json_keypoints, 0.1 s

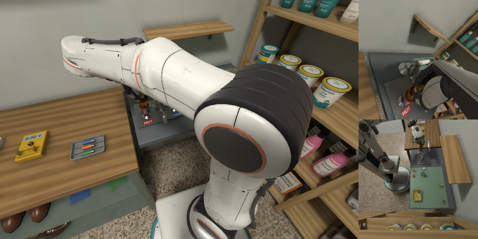R 544 146 998, 5 -7 -100, 60 -79 8, 13, tips 21 51 176, 34 86 178, 9 84 177, -14 61 80, -31 59 72. Base. Head -17 49. Camera 16 134 1416, 63 -20 -75, -30 -96 0
{"arm": {"points": [538.6, 154.2, 1117.4, 534.6, 159.0, 996.4, 554.3, 133.0, 999.2], "thumb": [21.4, 51.0, 176.0], "index": [34.2, 85.7, 177.6], "middle": [8.7, 84.2, 177.2], "ring": [-14.1, 60.7, 79.5], "little": [-31.2, 59.5, 72.0]}, "base": [0.0, 0.0, 0.000], "head": [-0.300, 0.849]}

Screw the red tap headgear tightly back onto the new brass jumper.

{"arm": {"points": [538.2, 154.3, 1113.6, 538.0, 153.9, 993.2, 550.1, 138.1, 994.9], "thumb": [22.5, 63.3, 172.1], "index": [32.6, 77.9, 175.2], "middle": [8.4, 78.2, 174.8], "ring": [-14.5, 60.7, 79.5], "little": [-30.5, 59.2, 72.5]}}
